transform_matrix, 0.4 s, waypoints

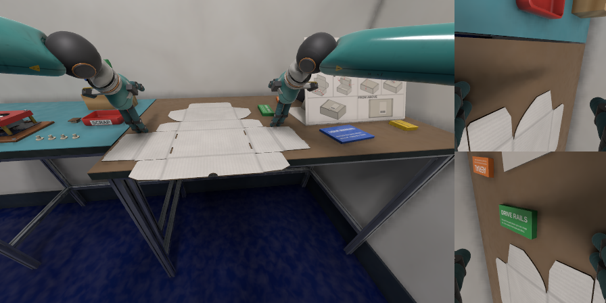R 719 -231 869, 74 -1 -67, -67 -1 -74, 126, tips 0 -75 146, 12 74 146, -12 74 147. L 717 226 869, 74 -1 -67, 67 1 74, 126, tips 0 75 146, 12 -73 147, -12 -73 147. Base. Head -6 35. Camera 195 -9 1042, 82 -8 -57, -10 -99 0
right matrix: -0.003 -0.674 0.739 0.719 -1.000 -0.006 -0.009 -0.231 0.010 -0.739 -0.674 0.869; gripper: 0.126; thumb: 0.000 -0.075 0.146; index: 0.012 0.074 0.146; middle: -0.012 0.074 0.147
left matrix: 0.006 0.669 0.743 0.717 1.000 0.005 -0.013 0.226 -0.013 0.743 -0.669 0.869; gripper: 0.126; thumb: 0.000 0.075 0.146; index: 0.012 -0.073 0.147; middle: -0.012 -0.073 0.147
base: 0.000 0.000 0.000
head: -0.103 0.610

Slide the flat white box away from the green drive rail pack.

right matrix: -0.003 -0.668 0.744 0.657 -1.000 -0.005 -0.009 -0.232 0.010 -0.744 -0.668 0.868; index: 0.012 0.077 0.145; middle: -0.012 0.078 0.145
left matrix: 0.006 0.676 0.737 0.653 1.000 0.005 -0.012 0.226 -0.012 0.737 -0.676 0.867; thumb: 0.000 0.075 0.145; index: 0.012 -0.079 0.144; middle: -0.012 -0.078 0.144
